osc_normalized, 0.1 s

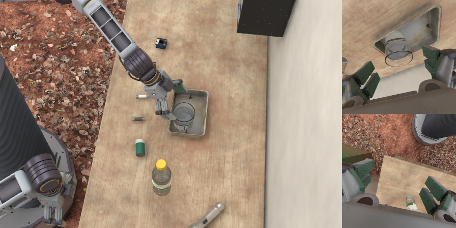R 520 -361 242, 0 0 -100, 0 100 0, 112. L 805 71 126, 56 -13 -82, 24 97 0, 106. Camera 871 -737 1528, -5 48 -88, 99 12 1

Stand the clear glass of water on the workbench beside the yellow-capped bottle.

[0.000, 0.000, 0.000, 0.000, 0.000, 0.000, -1.00, 0.055, -0.015, -0.086, 0.000, 0.000, 0.000, -0.89]
